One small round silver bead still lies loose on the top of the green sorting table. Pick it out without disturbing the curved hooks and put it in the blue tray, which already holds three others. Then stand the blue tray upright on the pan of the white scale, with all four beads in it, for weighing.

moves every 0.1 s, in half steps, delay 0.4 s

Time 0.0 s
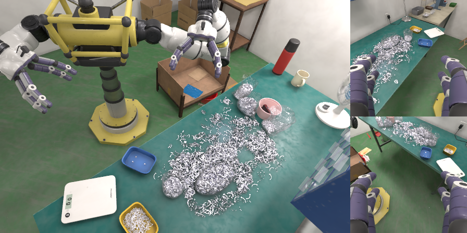C552 R373676416573567486487493401202t529383735i529616735m471616735r471384735e232705436 L535664451484560422402502521202t529617735i529383734m471383734r471617734e596715553

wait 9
L504502501t500499500i500501500m500501500r500499500
L529512506506492501500t500488500i500512500m500512500r500488500
L555524510510484503500t500488500i500512500m500512500r500488500
L566532518514480504500t500490500i500511500m500511500r500489500e497508532
L565538526516476504500t500494500i500511500m500511500r500489500e500494555
L560538533518474503500t500495500i500511500m500511500r500489500e503482563
L555540537518474503500t500495500i500511500m500511500r500489500e499478561
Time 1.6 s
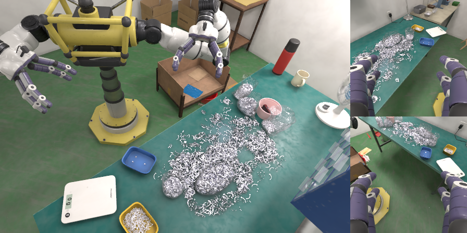C552 R373676416573567486487493401202t529383735i529616735m471616735r471384735e232705436 L539666452487562423402501518191t529609735i529392735m471392735r471608735e596716554

L549538538518474501500t500493500i500511500m500511500r500489500e501476561
L545540539518472501500t500492500i500511500m500511500r500489500e501472563
L543540539518474503500t500492500i500511500m500511500r500489500e498472556
L543540537518476503500t500491500i500511500m500511500r500489500e496474550
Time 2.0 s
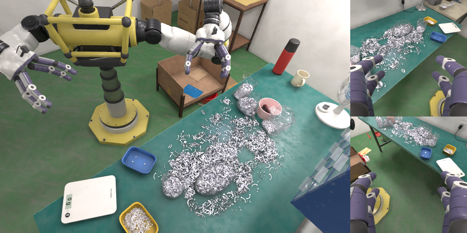C552 R373676416573567485487492401202t529383735i529616735m471616735r471384735e232706436 L553674457496569428400496502168t529599735i529406735m471406735r471594735e595718563

L547540535518474503500t500491500i500511500m500511500r500488500e496480538
L550542532518474503500t500491500i500512500m500512500r500488500e496492526
L552546528518476503500t500491500i500512500m500512500r500488500e495498517
L552550530520476503500t500490500i500512500m500512500r500488500e497496522
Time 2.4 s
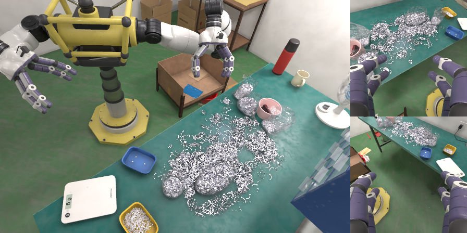C552 R373676416573567485487492401202t529383735i529616735m471616735r471384735e232706436 L564684467507578438402493481140t529587735i529421735m471421735r471579735e594713578

L548552528520474503500t500490500i500512500m500512500r500488500e497488534
L547554525518474501500t500491500i500512500m500512500r500488500e494482538
L541560522518474501500t500489500i500512498m500512498r500488497e494484538
L537566520518474503500t500488500i500512490m500512490r500488489e494488529
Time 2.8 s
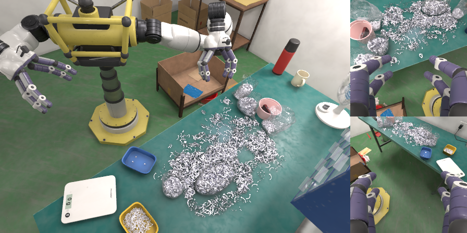C552 R373676416573567486487493401202t529383735i529616735m471616735r471384735e232706436 L575694474513586450407493463113t529575735i529436735m471436735r471563735e593714584

L530568515516476502500t500488499i500511484m500511484r500489484e494488523
L523568512514478502500t500488498i500512480m500512480r500488481e494490523
L513558508510486500500t500488490i500511486m500511486r500489487e494490529
L509546505t500489486i500510493m500510493r500490493e490488539
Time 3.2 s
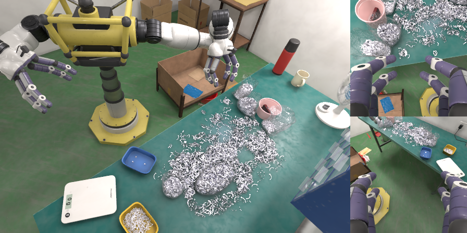C552 R373676416573567485487492401202t529383735i529616735m471616735r471384735e232705436 L584705478518591462415496448087t529562735i529450733m471450733r471549733e592712590

L503524505t500489482i500509498m500509498r500492498e490494527
L502510502t500489486i500505500m500505500e494502515
Lt500491492i500505500m500505500r500495500
Lt500493497i500504500m500504500r500496500
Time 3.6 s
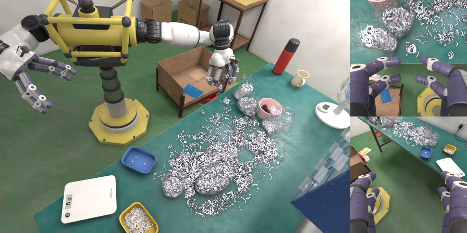C552 R373676416573567486487493401202t529383735i529616735m471616735r471384735e232705436 L588718481521594474422500437053t529545728i529467711m471467711r471533711e591709595

Lt500493499
Li500502500m500502500r500498500
Lt500495500
L500502498t500499499i500503499m500503499r500497499
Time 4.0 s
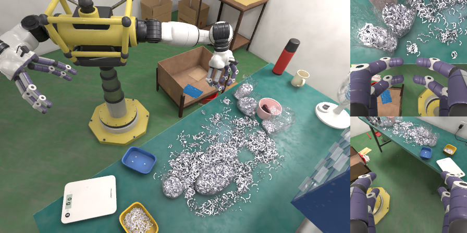C552 R373676416573567486487493401202t529383735i529616735m471616735r471384735e232705436 L589720481521594473422500438032t529532711i529474711m471474711r471525710e590708599

L505516495504498503500t500494497i500512495m500512495r500489495
L509532491505496505500t500498499i500503499m500503499r500497499
L512546488509494507500t500492497i500509496m500509496r500491496
L514550488509494509500t500500502i500494503m500494503r500505503
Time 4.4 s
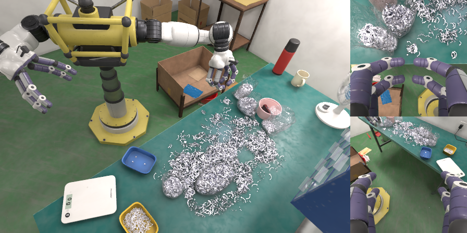C552 R373676416573567486487493401202t529383735i529616735m471616735r471384735e232705436 L589720481521594473422500438022t529524711i529477710m471477710r471523710e590708599

L512550488507494507500
L509548491
L505538495500498500500i500498501m500498501
L503530496e493500517
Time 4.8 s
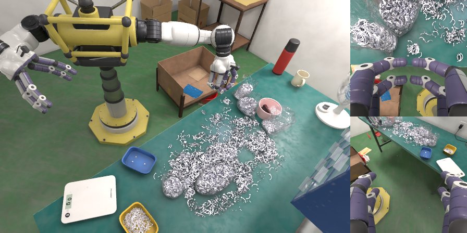C552 R373676416573567486487492401202t529383735i529616735m471616735r471384735e232705436 L590727480518596479424500435007t529518708i529486707m471486707r471514707e590707598

L502522498e494502515
L502516500
L502512500
L500510500
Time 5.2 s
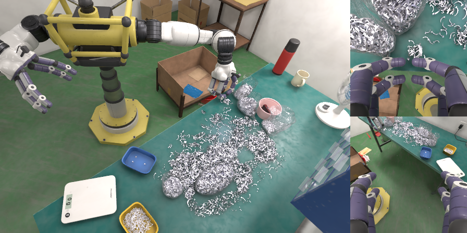C552 R373676416573567486487492401202t529383735i529616735m471616735r471384735e232705436 L592738478516597483426500433017t529521711i529479710m471479710r471521710e590706598

hold
L500504500
hold
hold
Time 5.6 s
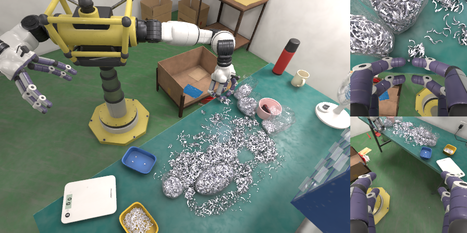C552 R373676416573567486487493401202t529383735i529616735m471616735r471384735e232705436 L593740478516597482426500433017t529521710i529479710m471479710r471521710e590707600

Lt500501501i500499501
L500504498t500499501i500500501m500501500r500499500
Lt500495500i500504500m500505500r500495500
hold
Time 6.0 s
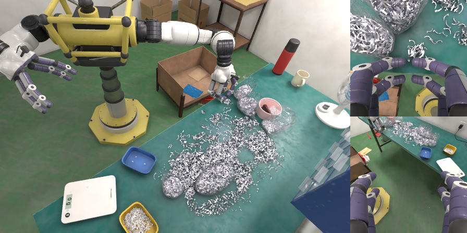C552 R373676416573567486487493401202t529383735i529616735m471616735r471384735e232705436 L593740478516597481426500433016t529521710i529479710m471479710r471521710e589708600

Lt500496500i500504500m500505500r500495500
Lt500497501i500504501m500505500r500495500
Li500504501m500505500r500495500
Lt500497501i500504501m500505500r500495500
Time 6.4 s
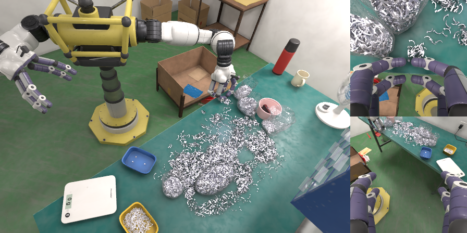C552 R373676416573567486487493401202t529383735i529616735m471616735r471384735e232705436 L593740478516597481426500433011t529517710i529481710m471482711r471518710e589708600

Lt500501500i500500501m500505500r500495500
Lt500502500i500499500m500505500r500495500
Lm500506499r500494499
Lt500499500i500501500m500503498r500498498
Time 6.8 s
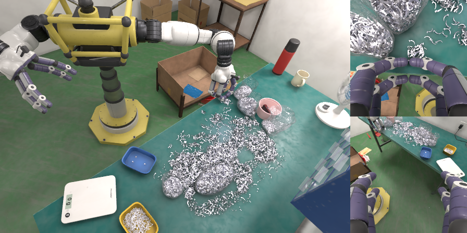C552 R373676416573567486487493401202t529383735i529616735m471616735r471384735e232705436 L593740477516597481426500433002t529514710i529486710m471488711r471512710e589708600

Lt500498500i500504499m500505496r500495496
Lt500497500m500506496
L498500500r500494497
L498494500t500498499
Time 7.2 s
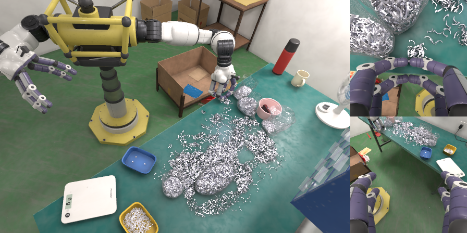C552 R373676416573567486487493401202t529383735i529616735m471616735r471384735e232705436 L593740478516597481426500433003t529514710i529486710m471489712r471511712e589708600

L498488500t500498499i500505498
L500482500i500504498m500505497
L500480500t500499500i500503499m500504498r500496498
L502478500
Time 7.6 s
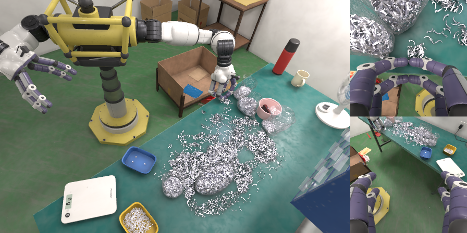C552 R373676416573567486487493401202t529383735i529616735m471616735r471384735e232705436 L593740478516597482426500433001t529513710i529486711m471490711r471511711e589707600

L500474500
L500470500
L500474500
hold
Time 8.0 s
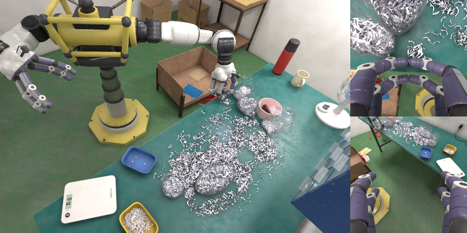C552 R373676416573567486487493401202t529383735i529616735m471616735r471384735e232705436 L593736478516597481426500433001t529513710i529487711m471489711r471511711e590707598

hold
hold
hold
hold
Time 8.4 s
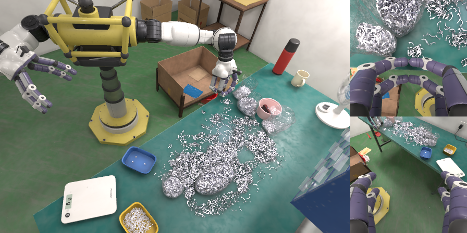C552 R373676416573567486487493401202t529383735i529616735m471616735r471384735e232705436 L592731478516597481426499433001t529514711i529487711m471489711r471511711e591706596

hold
hold
hold
hold
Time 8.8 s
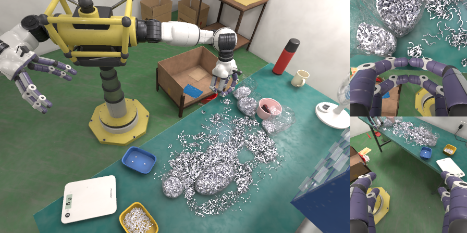C552 R373676416573567486487493401202t529383735i529616735m471616735r471384735e232705436 L593731478516597482426500433001t529514711i529487711m471489711r471511711e591706596

hold
hold
hold
hold
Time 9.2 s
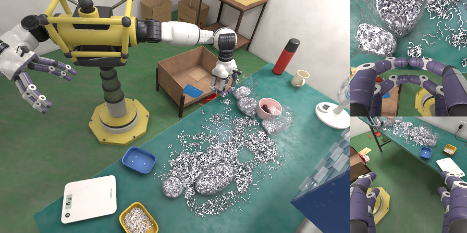C552 R373676416573567486487493401202t529383735i529616735m471616735r471384735e232705436 L593731478516597482426500433001t529514711i529487711m471489711r471511711e591706596

hold
L498496498
L488482488498504498500
L475466476496506497500
L459452461493510495500e519472470
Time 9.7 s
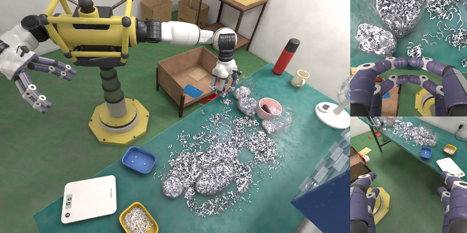C552 R373676416573567486487493401202t529383735i529616735m471616735r471384735e232705436 L593731478516597482426500433001t529514711i529487711m471489711r471511711e591706596

L449448452489514492500
L440450444486520488500
L439454438482526487500t500498499i500503498r500495498
L445464435481530489500i500504498m500505498
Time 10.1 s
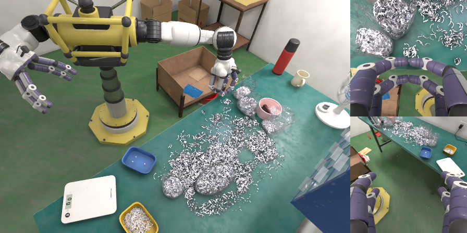C552 R373676416573567486487493401202t529383735i529616735m471616735r471384735e232705436 L588725473517596478423499437001t529513711i529487711m471489711r471511711e594702592

L449472434479532493500m500506497r500494497
L456480431477532494500t500497499
L459484425477532494500e500504502
L459492423477532494500i500505497e497504504
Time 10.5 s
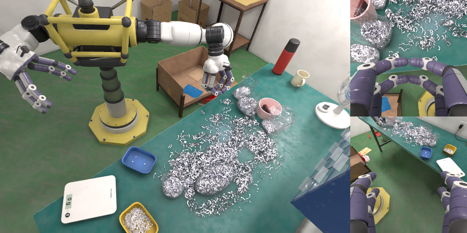C552 R373676416573567486487493401202t529383735i529616735m471616735r471384735e232705436 L577716461522592466415501448001t529513710i529487711m471489711r471511711e597698585

L455494420476532496500e499508508
L449496423476534498500
L440496426478534501500
L432496431478532501500
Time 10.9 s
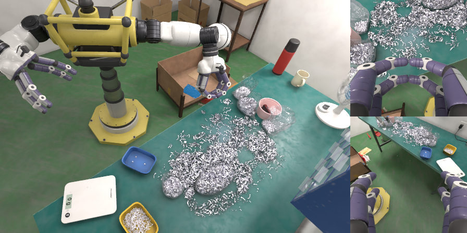C552 R373676416573567486487493401202t529383735i529616735m471616735r471384735e232705436 L567711446518585450405501468001t529513711i529487711m471489711r471511711e598696581

L423496436480532501500
L418498441486530502500
L412498442490530502500
L409496444493526503500
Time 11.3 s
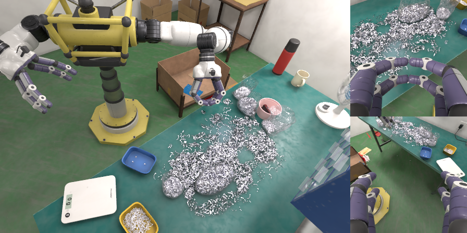C552 R373676416573567486487493401202t529383735i529616735m471616735r471384735e232705436 L555710429507577437400501490001t529513711i529487711m471489711r471511711e599694578

L409496446499522504500
L412498440506518503500
L413500432508516499500
L417500431512514498500e496402382
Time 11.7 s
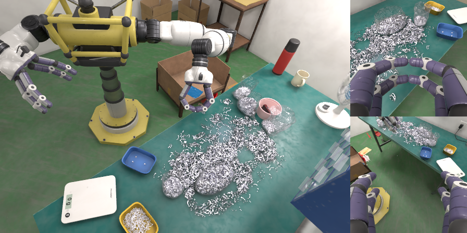C552 R373676416572567486487493401202t529383735i529616735m471616735r471384735e232705436 L537710416494573431401501510001t529513711i529487711m471489711r471511711e601688570

L423500432514512498500
L422502429516512498500
L426502430517512496500
L427502432517512494500
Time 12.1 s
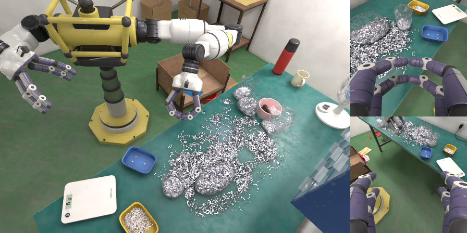C552 R373676416572567486487493401202t529383735i529616735m471616735r471384735e232705436 L518709403486576437402501522001t529513711i529487711m471489711r471511711e603671550

L429504433519510493500
L431506435521508493500e434438375
L431506435522508491500
L433512433524510491500t500498498i500504497
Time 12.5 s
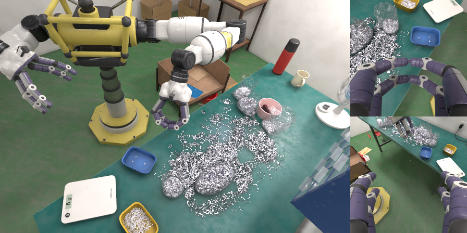C552 R373676416572567486487493401202t529383735i529616735m471616735r471384735e232705436 L502710390484584449405500530001t529513711i529487711m471489711r471511711e597651523

L435514437526508490500t500498499r500495498
L440522444526506488500i500505497r500494497
L454534457522504487500t500498499e403462406
L468546471520502489500e418472429
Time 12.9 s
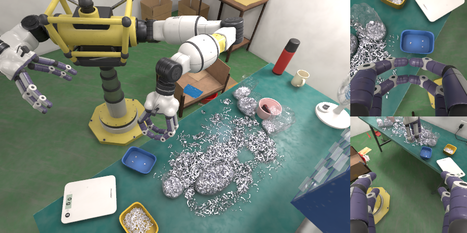C552 R373676416572568486487493401202t529383735i529616735m471616735r471384735e232705436 L486712375486594468407499538001t529513711i529487711m471489711r471511711e578633489

L482546483511500492500
L493540491505498495500
L500522498
L500504500498500500500i500504498m500505497r500495497
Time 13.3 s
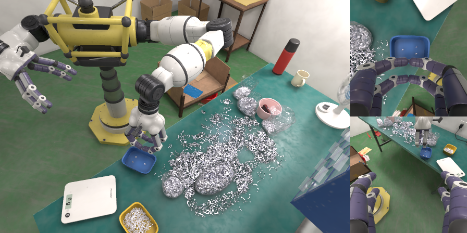C552 R373676416572567486487493401202t529383735i529616735m471616735r471384735e232705436 L476720367493599488409499541001t529513710i529487711m471489711r471510711e557625468

L500498502m500506497r500494497
Lt500499499i500503498m500504498r500496498
hold
hold
